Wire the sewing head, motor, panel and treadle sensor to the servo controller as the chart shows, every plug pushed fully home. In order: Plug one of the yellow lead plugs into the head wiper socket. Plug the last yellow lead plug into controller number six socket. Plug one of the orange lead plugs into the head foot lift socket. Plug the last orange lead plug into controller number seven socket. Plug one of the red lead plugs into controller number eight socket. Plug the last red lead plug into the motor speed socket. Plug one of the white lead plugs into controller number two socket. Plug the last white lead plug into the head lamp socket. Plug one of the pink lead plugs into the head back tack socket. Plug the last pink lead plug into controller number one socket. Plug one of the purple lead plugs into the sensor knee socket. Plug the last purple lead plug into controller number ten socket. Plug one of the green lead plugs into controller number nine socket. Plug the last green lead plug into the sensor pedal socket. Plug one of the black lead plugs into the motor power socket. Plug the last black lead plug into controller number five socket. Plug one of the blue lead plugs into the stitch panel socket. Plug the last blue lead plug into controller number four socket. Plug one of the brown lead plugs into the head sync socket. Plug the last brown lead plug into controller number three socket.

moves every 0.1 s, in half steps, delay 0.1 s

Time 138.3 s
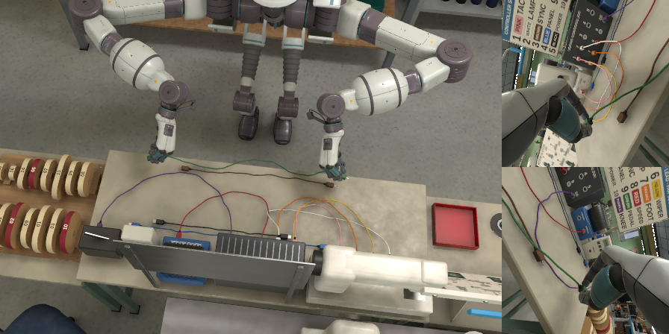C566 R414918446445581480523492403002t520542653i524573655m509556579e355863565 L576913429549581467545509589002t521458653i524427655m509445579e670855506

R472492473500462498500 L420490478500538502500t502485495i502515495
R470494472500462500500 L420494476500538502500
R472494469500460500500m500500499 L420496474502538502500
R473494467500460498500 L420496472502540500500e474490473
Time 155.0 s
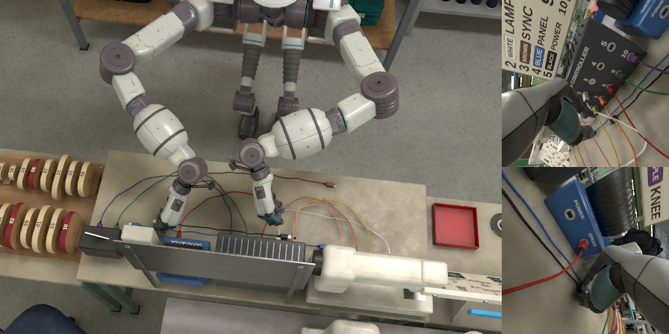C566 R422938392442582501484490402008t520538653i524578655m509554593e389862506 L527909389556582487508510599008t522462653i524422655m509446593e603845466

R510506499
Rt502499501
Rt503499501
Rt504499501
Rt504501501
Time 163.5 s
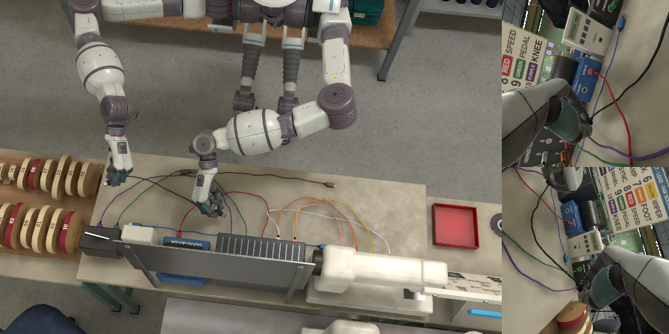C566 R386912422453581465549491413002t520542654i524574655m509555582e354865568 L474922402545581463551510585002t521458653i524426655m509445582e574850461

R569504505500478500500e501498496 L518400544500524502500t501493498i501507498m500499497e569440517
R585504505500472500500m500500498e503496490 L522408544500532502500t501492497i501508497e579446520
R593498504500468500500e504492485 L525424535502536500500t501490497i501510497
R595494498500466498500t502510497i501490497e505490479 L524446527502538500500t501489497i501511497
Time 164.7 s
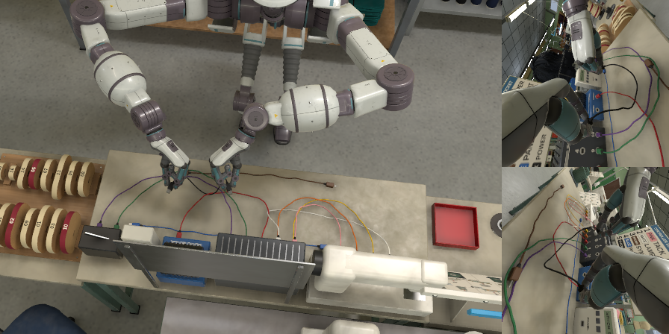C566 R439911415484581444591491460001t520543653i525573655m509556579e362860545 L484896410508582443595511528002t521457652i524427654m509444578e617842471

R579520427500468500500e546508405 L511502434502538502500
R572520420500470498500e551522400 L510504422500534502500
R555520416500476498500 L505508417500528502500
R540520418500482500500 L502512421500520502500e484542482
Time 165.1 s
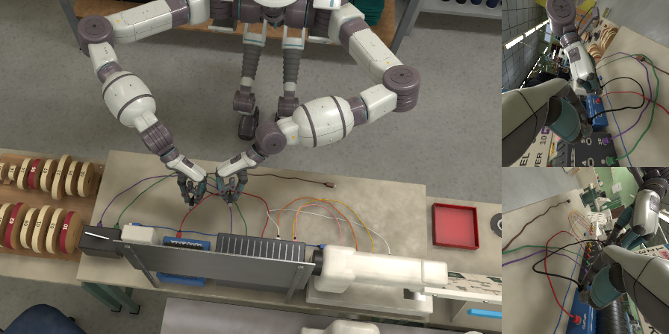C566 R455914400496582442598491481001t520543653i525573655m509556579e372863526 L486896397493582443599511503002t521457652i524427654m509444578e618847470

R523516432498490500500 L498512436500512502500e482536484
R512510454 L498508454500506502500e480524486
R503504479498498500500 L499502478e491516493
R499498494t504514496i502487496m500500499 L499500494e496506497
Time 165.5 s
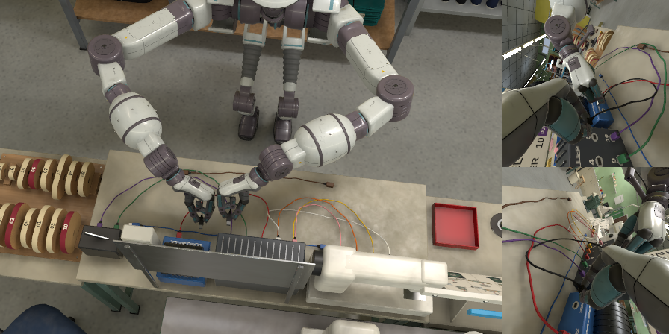C566 R460918387500582442599491488001t520543653i525573655m509556579e379867516 L485898384487582445599512496002t521457652i524427654m509444578e615853467

Rt503510498i500491498 Lt502490498i502509498
Rt503508498i500493498 L500498500t502494499i501505499
hold
hold
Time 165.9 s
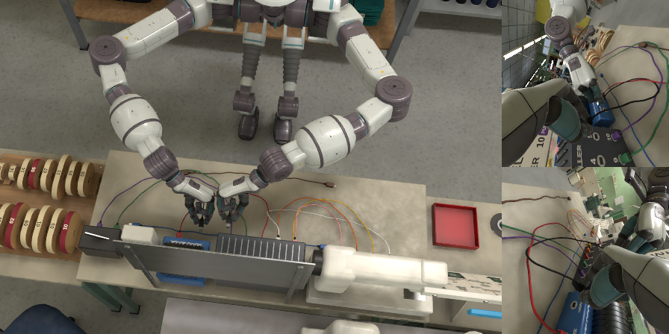C566 R460917387500581442599491488002t520543654i524574655m509556578e379867516 L485898384487582444599512496002t521458653i524426655m509444578e615853467

Rm500500501 Lt501494498
hold
hold
hold
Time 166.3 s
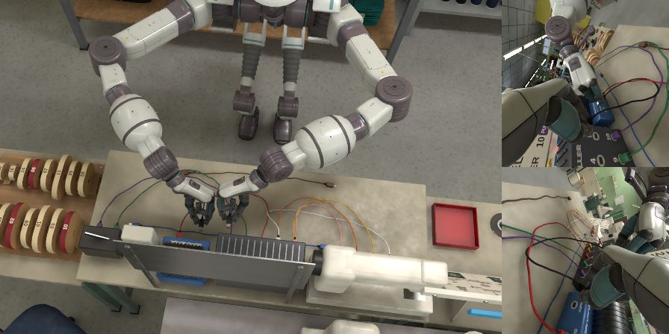C566 R460917387500581442599491488002t521543654i524574655m509556579e379867516 L485898384487582444599512496002t521458653i524426655m509444578e615853467

R497524492500502500500t502510497i502490497 L501524492502502498500t501492498i501508497
R494546487502504502500 L502546486504502497500
R493560481503506504500t502512497i502489497 L503558479506502497500
R495550480t502510497i501490497 L503550477506502499500i501508498e489526491
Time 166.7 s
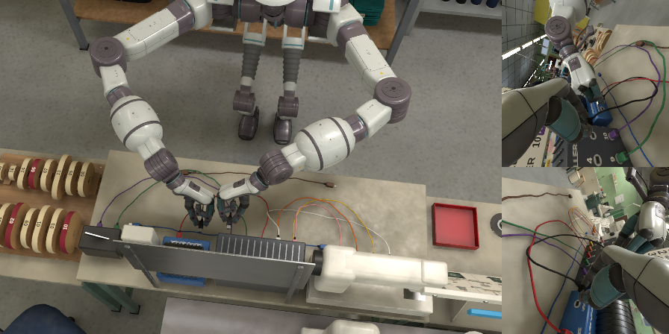C566 R459923385499582443599492486002t521543653i524574655m509556579e380870514 L485904383488583446599511495002t521458653i524426654m509444578e613858466

R496536482500504502500e509510489 L502534482e489520493
R494520485e510504487 L500518484
Rt502511497i502489497e505498495 L499504492
Ri502490497m500500499 L500504498
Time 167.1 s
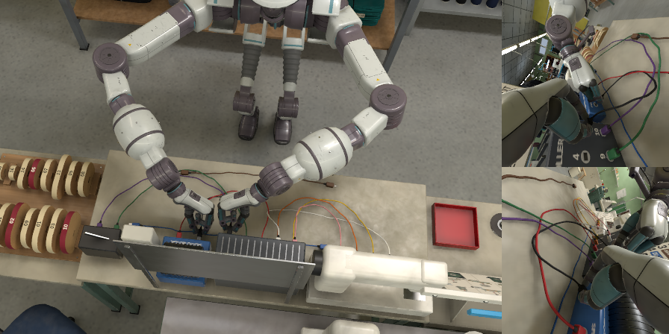C566 R458930381496582443598493484002t520543653i524574655m509556579e382872512 L485910378488584448599511494002t521458653i524426655m509444578e612861464

R500500500
Ri501490497
hold
hold
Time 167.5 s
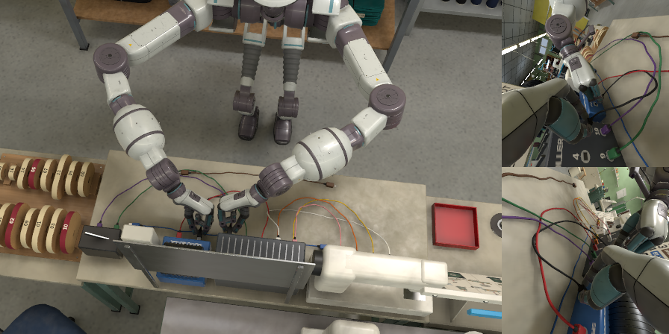C566 R458930382496582443598493484002t520543653i524574655m509556578e382872512 L485911379488584448599511494002t521458653i524426655m509444578e611861464

R497498496501496496500 L500500498502502500500
R495498495501494492500 L501500496504504499500
R495500491501496492500 L499502492
R498502488 L498502488
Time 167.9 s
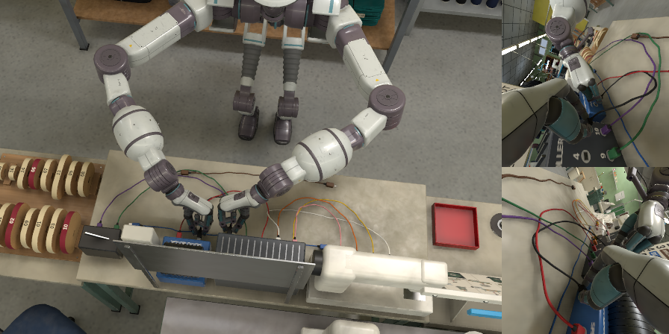C566 R458930381501583444598490486002t520543653i524574655m509556578e382875512 L485911378487585449599511493002t521458653i524426655m509444578e611863464

R500500486 L498500488
R501502490 L501500490
R497502492i501489497 L501500492
Rt501514496i502487496 Lt501489497i502510497
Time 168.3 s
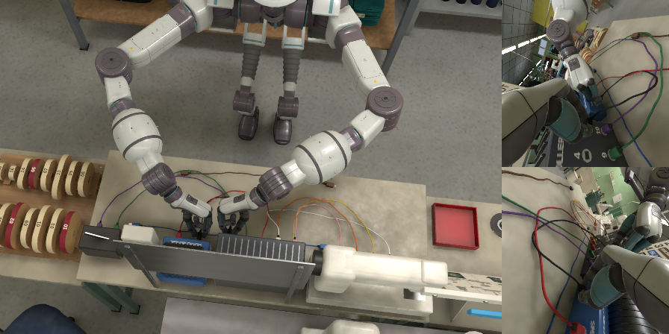C566 R458930379502583444598489486002t521542653i524574655m509556578e383876511 L485911376487585449599511493002t521458653i524426655m509444578e609863464

Rt501516495i502485495 Lt501487496i502512496
Rt501518494i503483494 Lt501486496i502514496
Rt502522493i504479492m500500501 Lt501481494i502518493
R498502498t502525491i504476490 Lt502477492i503522491
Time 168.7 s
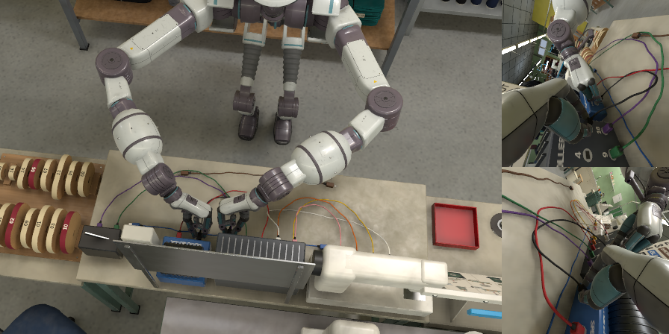C566 R458930379502583444598489486001t521543653i524573655m509556578e383876511 L485911376487585449599511493002t522457653i525427655m509444578e609863463

R498504498t502526491 L501504494i504522491
R498506488i504476490 L500506486t502476492
R497506476500498500500e514504484 L499508478
R496508472 L499510476500502500500
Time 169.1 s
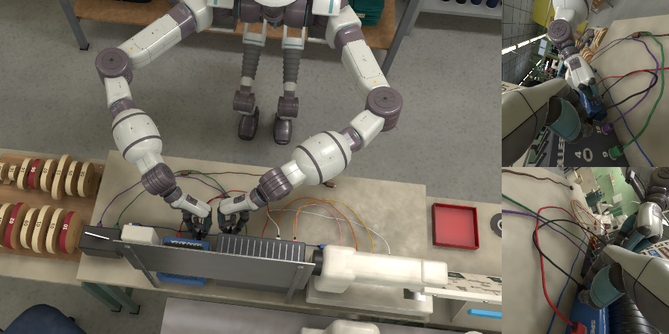C566 R457930378502583444598489486001t521543653i524573655m509556579e384877510 L485911375487585449599511493001t522457653i525427654m509444578e608864463

R494510473 L499514474
hold
hold
hold
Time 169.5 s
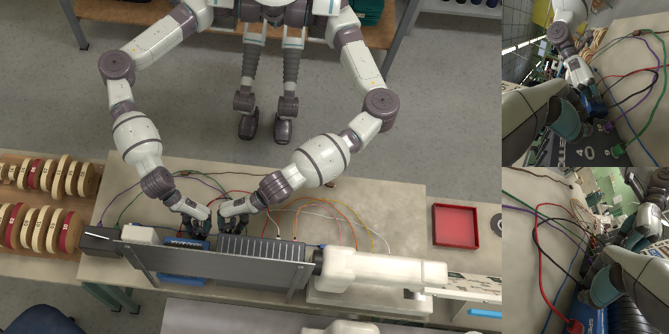C566 R457930377502583444599489487001t522543653i524572655m509556579e385877508 L485911373486585449599511492001t522457653i526427654m509444578e607866463

hold
R499506492t501513496i502488496 L499506494t501488496i501511496
R502502500t500501500i500499500 L500502500t500501500i500501500
R502502500t500499500i500501500 L500500500i500499500
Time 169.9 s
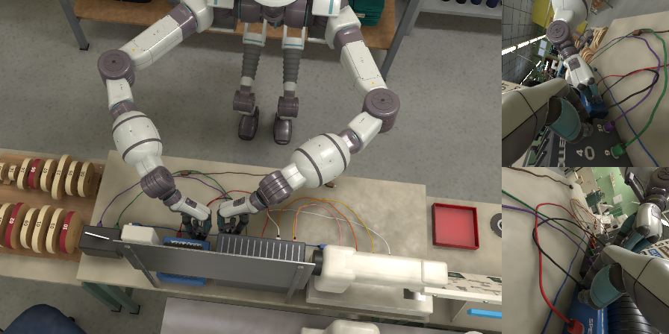C566 R457930377502583444599489487003t521541654i524573655m509556579e384877509 L485911374487585449599511492003t522458653i525426655m509444578e608865463

R502502498500498500500 Lt500501500
Rt500500499i500501500
R500498502t501500500 L500498502t500501500i500500499
R500484512t500497500i499504500 L502484512t500502500i500499500e509484505
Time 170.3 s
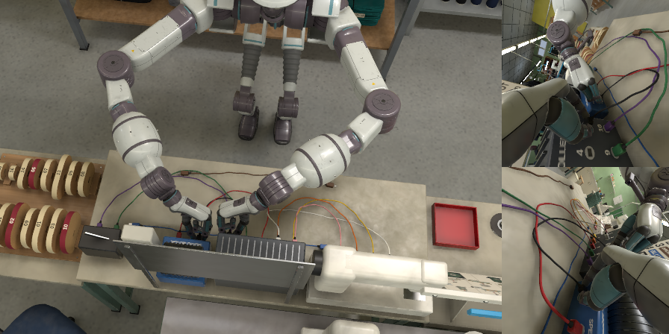C566 R457931377502583444599489488005t521540654i524575655m509556579e384877509 L485911374487585449599511492005t522459653i525425655m509444578e608865463

R497466525500502500500 L505466524i500499500e515468508
R494442545500506500500i500502500 L509446541500494500500i500499500
R488432562500510500500m500501504e457444556 L516438556500488500500t500501500i499499500m500501506
R479430571498518500500m500500506e454432565 L517442566498480498500m500502509
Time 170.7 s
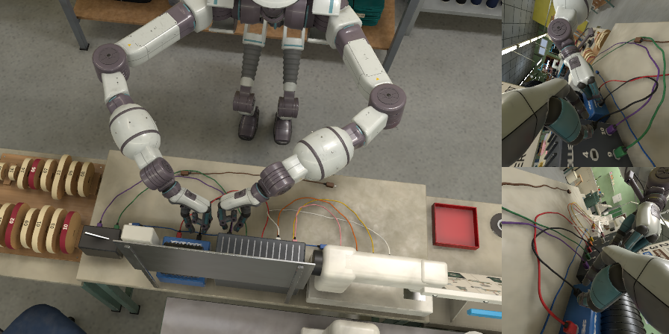C566 R456921385500582443598489484009t521537654i524578655m509556580e379869516 L487902381489585449599511496007t522461653i525423654m509445579e613856466

R469442573500526500500i500501500m500499505e453430573 L515458567498470498500t499501500i498499500m500501510
R463462559502532500500t500501500m500499508 L511478553500464498500i499499500m500500508
R459476538500536500500m500500505 L508490533500462498500m500500503
R458490522500536500500m499501504 L506502515502460498500m500500503
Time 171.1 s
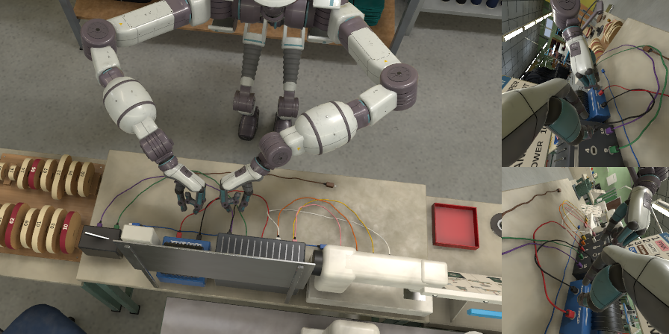C566 R447911398486582444591489460008t521538654i524579655m509555589e371856530 L490896393504584446597510522007t521462653i524422655m509446590e617840472

R459492513500536498500m499500503e490466530 L505504505500460500500
R459494509500536498500e493474523 L503502504498460500500m500500502
R457494508500536500500e494480519 L504504503498460498500
R456498506500536500500m500500502 L504508501499460496500
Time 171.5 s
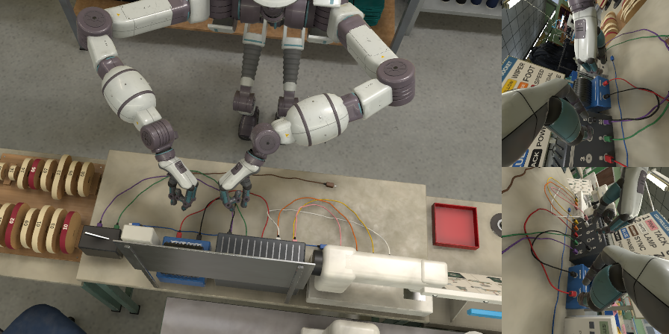C566 R439910400474582449580488441008t521538654i524579655m508555592e369851535 L492897393517584449588510546007t521462653i524422655m509446592e612835471

R458496504500536500500 L502506498500460498500
R458500500500536500500 L503506494498460498500e451484492
R458500500500536502500 L503508494498460498500
R458500500498536502500 L503508494497460496500
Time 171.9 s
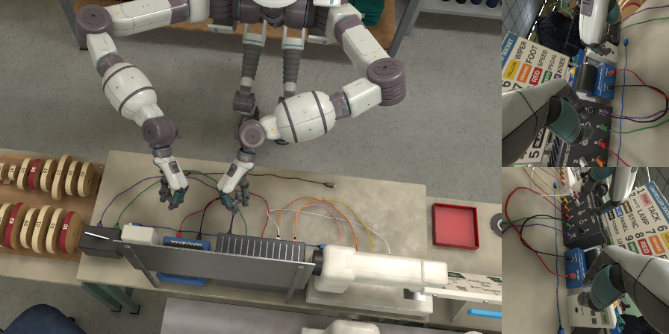C566 R428910400461582458560488421008t521538654i524579655m508555593e368852536 L494898392533583456570510571007t521462653i524422655m509446592e603833470

R457502498498536500500 L503512494499460496500
R457508494498536500500e507500489 L503512494500460498500e436492490
R455512492500538500500e510498483 L503514492500458498500e434492493
R457516492500538502500e512498480 L503514492499460496500
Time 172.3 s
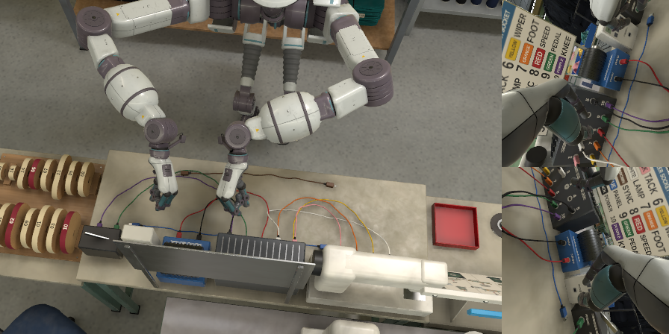C566 R418911400452582469537487408008t521538654i524579655m508555593e369852534 L495900391545583467547510588007t521462653i524422655m509446592e592831468

R454524490500536502500 L503518492499460496500
R454534484500536502500 L504522487500460498500
R453542478500536500500 L504526487500460498500e446530485
R458556475500532500500 L504530487499466496500e453544482
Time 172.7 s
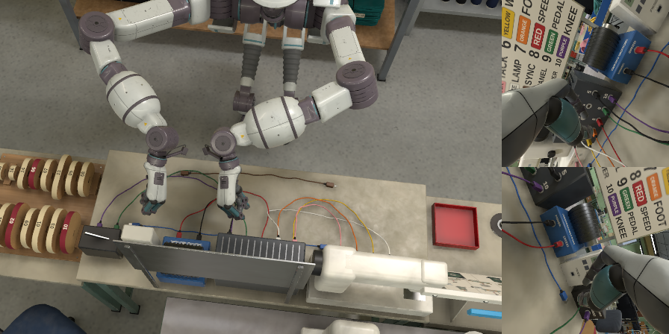C566 R410917397446582480516487402008t521538654i524579655m508555593e372854529 L497903390552582478524510597007t521462653i524422655m509446592e580835466

R462560473500526502500 L502532488499472496500e462544485
R475558477500518502500 L501528492500480498500
R484542482498510502500 L501516494500488498500
R493522491 L502508500500494498500
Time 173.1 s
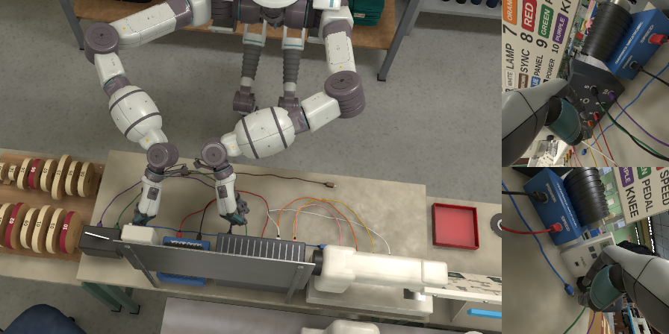C566 R403928393443581488502486401008t521538654i524579655m508555593e376858522 L497909388556582486509510599007t521462653i524422655m509446592e574841463

hold
R502500500500500500500
L500500500
R500500500
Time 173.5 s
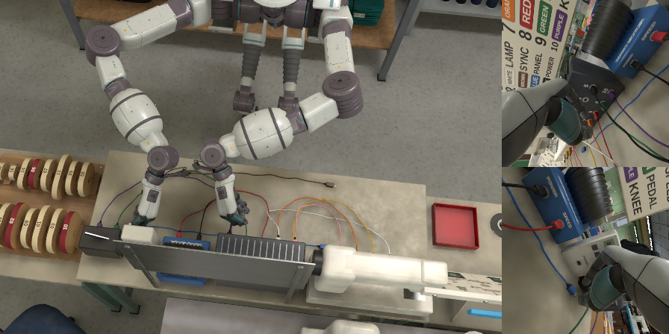C566 R403929393443581488501486401008t521538654i524579655m508555593e376859521 L497909388557581487508511599007t521462653i524422655m509446592e573842463

hold
hold
hold
R499516492
R496534484e510508485
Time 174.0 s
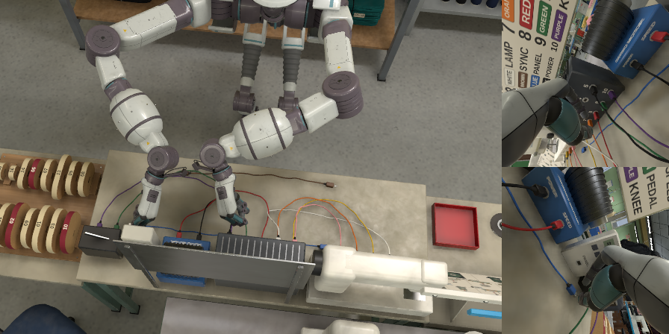C566 R403929392443581488501486401008t521538654i524579655m508555593e376859521 L497909388557581487508511599007t521462653i524422655m509446592e573842463

R496544484
R499538492500500500500
R500530500
R500518500
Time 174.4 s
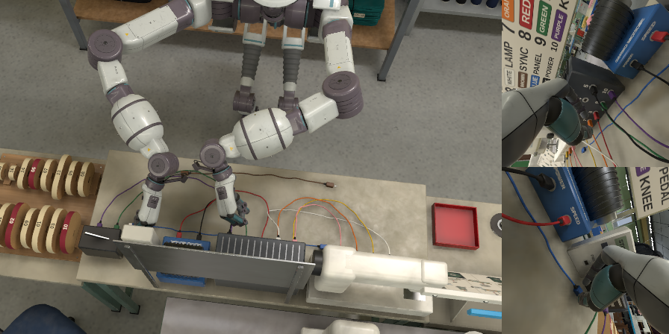C566 R403937390443581488501487401008t521538654i524579655m508555593e378862519 L497909388557581487508510599007t521462653i524422655m509446592e573842463

R500510500
hold
hold
Rt502503500i500498500
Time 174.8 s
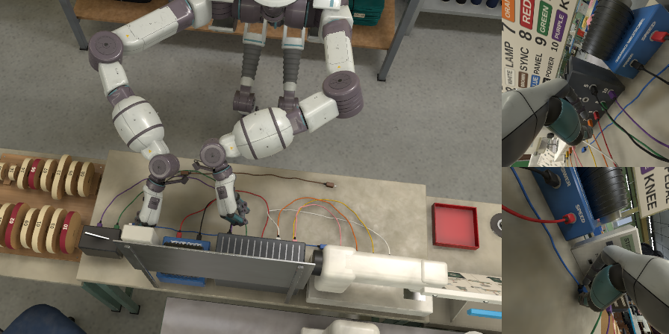C566 R403938390443581488501487401008t520539654i524578655m508555593e378863518 L497909388557581487508511599007t521462653i524422655m509446592e573842463

Rt502506500i500495500
Ri500495500
Rt501506500i500494500
Rt502503499i501497499
Rt502507498i501494498m500499497
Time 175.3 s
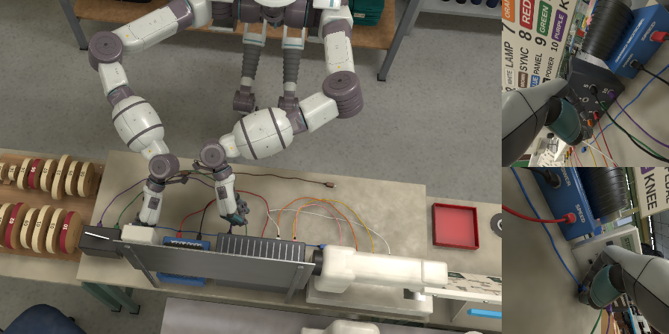C566 R403938390443581488501487401003t520542654i524575656m508555593e378863518 L497909388557581487508511599007t521462653i524422655m509446592e573842463

Rt503510497i502491497m500499496
Ri501491497
R498502502t502511497i501490497m501500496
R501496506m501500496
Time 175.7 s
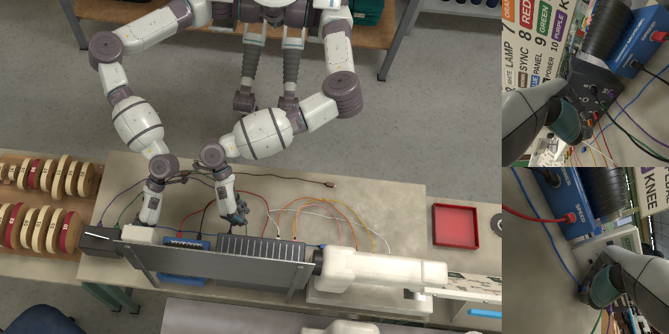C566 R403938390443581488501486401001t520543653i524574655m508554589e378863518 L497909388557581487508511599007t521462653i524422655m509446592e573842463

R503484510t503511497m500500496
R508466511t503508498i501494498m500500496
R509456511t502505499i500496499m500500496e497478506
R509468507i501496499m500501497
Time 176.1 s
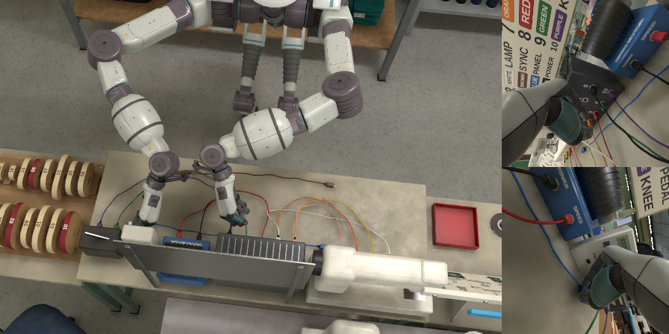C566 R403934392443581488501486401001t520543653i524574655m509554584e376860520 L497909388557581487508510599007t521462653i524422655m509446592e573842463

Rm500501499
Rm500500501
hold
hold
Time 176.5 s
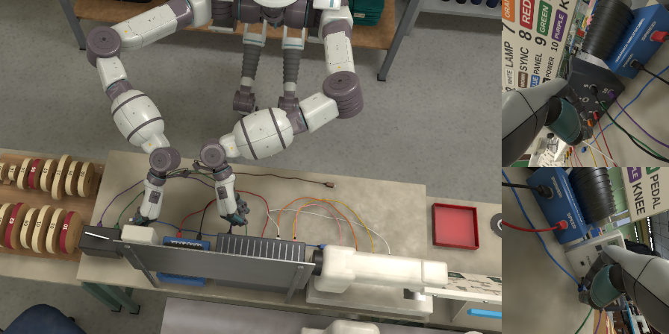C566 R404931393443581488501486401002t520542654i524575655m509555583e376859521 L497909388557581487508510599007t521462653i524422655m509446592e573842463

R492486517500498500500 L487500508
R480472535500496500500 L472502514
R464458549500492500500t501506498i500494498 L458504520
R451450557502490500500e454484579 L454506518500500500500
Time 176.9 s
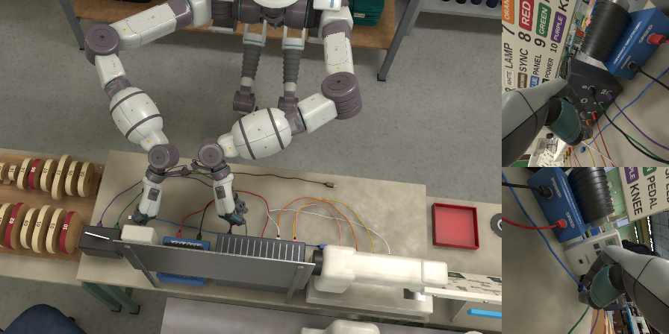C566 R402927397443581487503486401002t521542654i524575655m509554583e372858528 L494909389557581487508510599007t521462653i524422655m509446592e569842463

R443446558502488500500e453488587 L459510513
R443442554502486500500t501507498e454492593 L463512509
R438446553502486500500t501508498i501493498m500501498e459496590 L468514502
R438442549502484498500t501509498i501492498m500501497e461510590 L469512498
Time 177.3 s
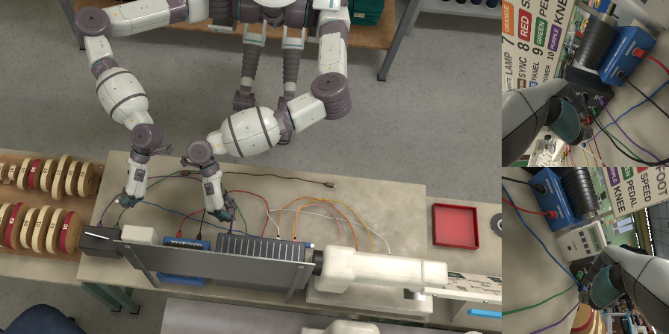C566 R389915410444581482514487402002t520542653i524574655m509555583e362856546 L485912392557581487508510599007t521462653i524422655m509446592e562845463

R434446549502484498500t501510498i501491498e465526585 L473514497
R432446547502484500500t502511497i502490497m500500498 L475514497
R431444543502484500500m500500498 L475514495
R431444543502482500500e479526571 L479518493
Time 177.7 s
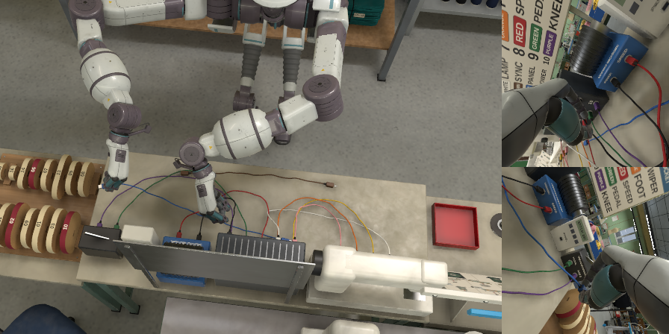C566 R377905418447581477524488404001t520543653i524574655m509555580e356861564 L480914391557581487508510599007t521462653i524422655m509446592e556847463

R431442541502482500500 L481518490
R429448542502482500500 L480516488
R429444540502482500500e491520552 L480516488e478510501
R431446539502482500500 L482518488e476512503
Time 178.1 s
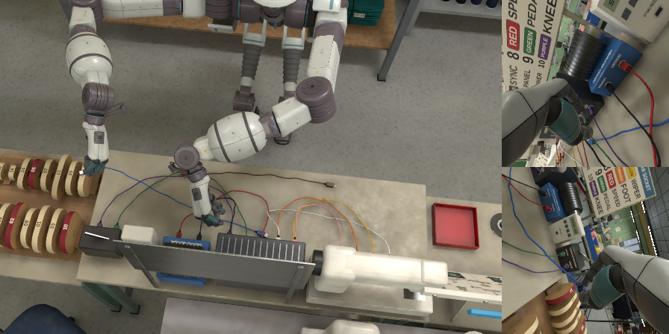C566 R361892428451582470538489408001t520543653i524574655m509556579e353866577 L475918389557581487508510599007t521462653i524422655m509446592e551850464

R432448537502484500500 L486516488e482516498
R437452530502486500500 L488516487e488526498
R451464525502488500500e498506516 L490512489e492528497
R466474517502490500500e499510508 L493510491e496522499
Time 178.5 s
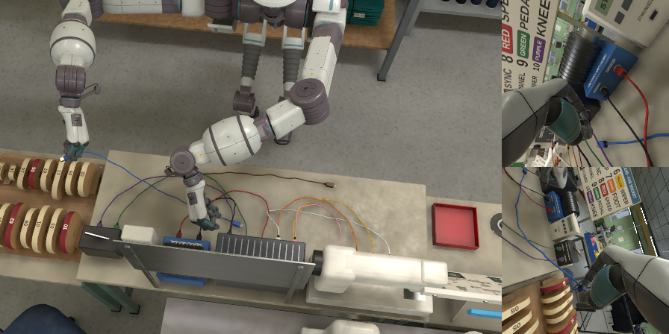C566 R349882434454582465548490413001t520543653i524574655m509556579e352867583 L472921386557581487508510599007t521462653i524422655m509446592e548855464

R483490510 Le502516498
Rt502509498i501492498
R500498500t502506499i500495499
Rt502505499i500496499m500500502
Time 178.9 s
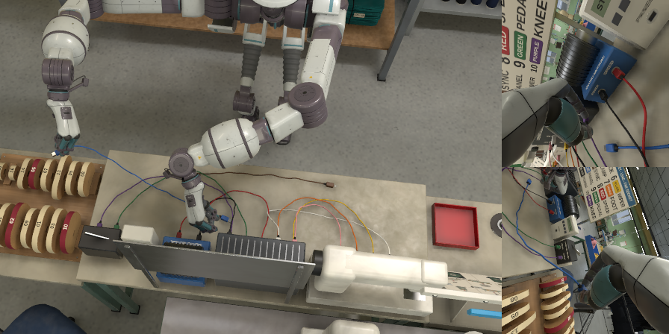C566 R347880435455582465550490414002t520543653i524575655m509556579e352868583 L472921386557581487508511599007t521462653i524422655m509446592e548857463

Rm500499503
Rm500499504
hold
hold
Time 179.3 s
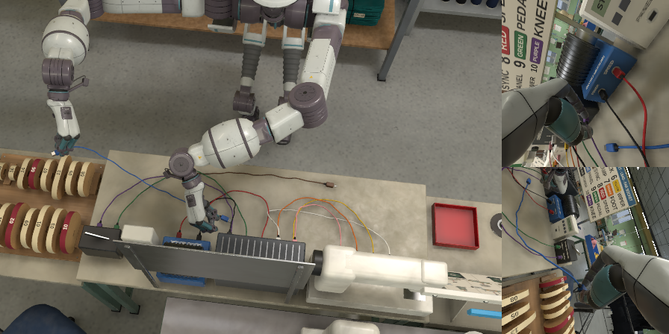C566 R346880435455582465550490414002t521543654i524575655m509554582e352868583 L472922386557581487508511599007t521462653i524422655m509446592e548857463

hold
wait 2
L506508515500512500500
L514516530500524500500
L522520544500532502500
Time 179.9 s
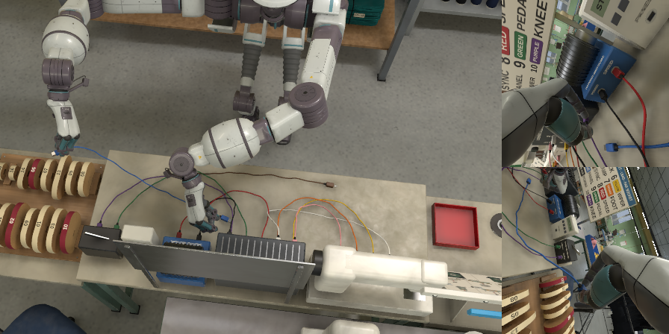C566 R346881435455582465550490414002t521543654i524575655m509554583e352868583 L472923388556581484513510599008t521462653i524422655m509446592e554856462

L522520545500534502500
Rt500505499i501494499m500500501 L518520542500530500500e570486495
L513518535502524500500
L507510521502514500500
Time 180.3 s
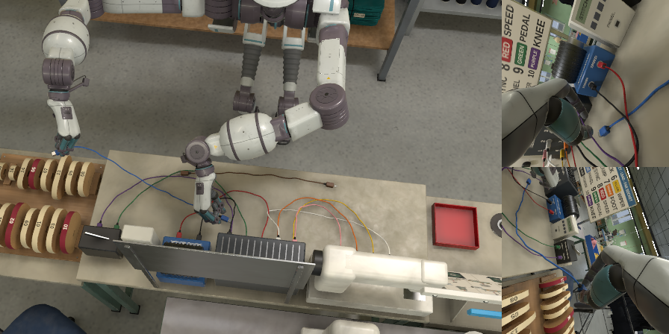C566 R347880435455582465550490414002t521542654i524575655m509554583e352869583 L476927396551581471535511593008t521462653i524422655m509446592e568854461

hold
hold
hold
hold
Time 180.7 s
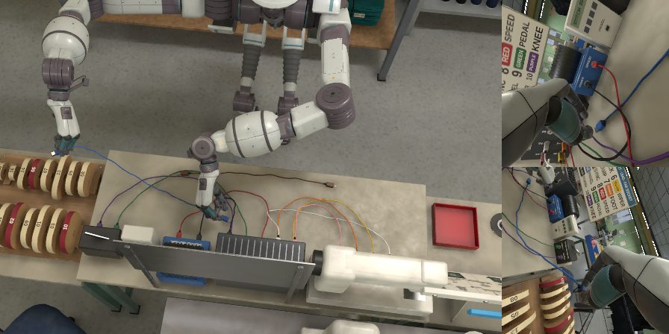C566 R346880435455582465550490414002t520542654i524574656m509554584e352869583 L477928398550581470539511592008t521462653i524422655m509446592e569854461

hold
L502518498
L503536496
L504546497
L502540498e500516498
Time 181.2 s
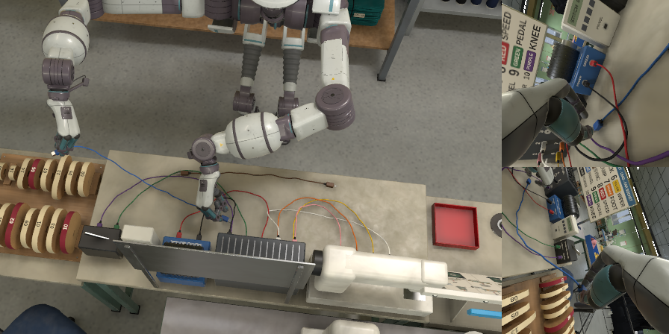C566 R346880435455582465550490414002t520542654i524574656m509554584e352869583 L477932397550582470539510592008t521462653i524422655m509446592e569857460

L502528500
L500518500
L500512502
hold
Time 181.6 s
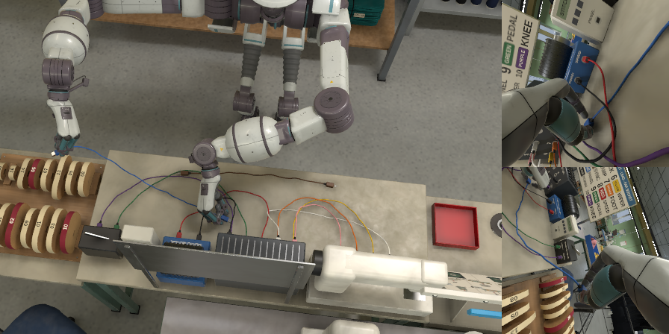C566 R346880435455582465550490414002t520542654i524574656m509554584e352868583 L477937397550581470539510592007t520462653i524422655m509446592e568859460

hold
Li500499500
Lt502497500i500502500
Lt501496500i500503500
hold
Lt501496500i500504500
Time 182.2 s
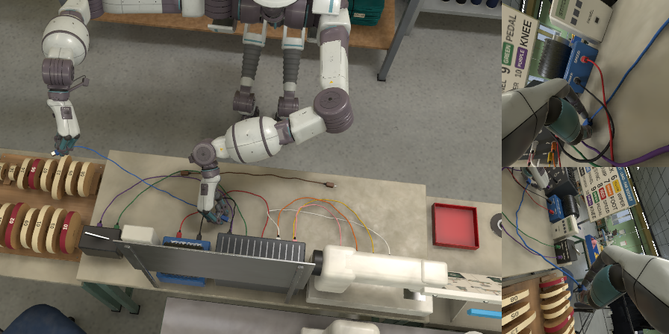C566 R346880435455582465550490414002t520542654i524574656m509554584e352868583 L478938397550581470539510592004t520459653i524424655m509446592e568859460

Lt501501500
Lt502498499i500502499
Lt503494498i501505498m500500497
Lt503490498i501507498m500501496
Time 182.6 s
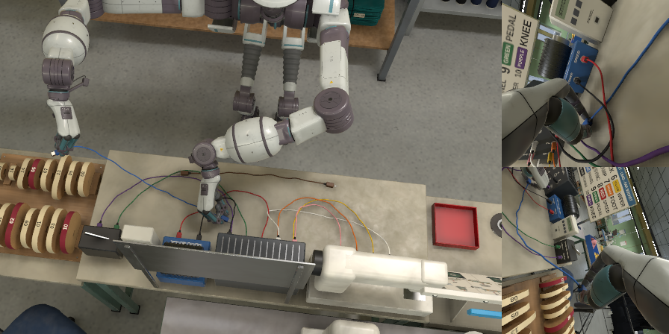C566 R346880435455582465550490414002t520542654i524574656m509554584e352868583 L478938397550581470539510592002t520459652i524426654m509446591e568859460

L500496500
L498488500t502492498m500500496
L494474501t502494498m500500496
L492460503t501497499i501504499m500500496
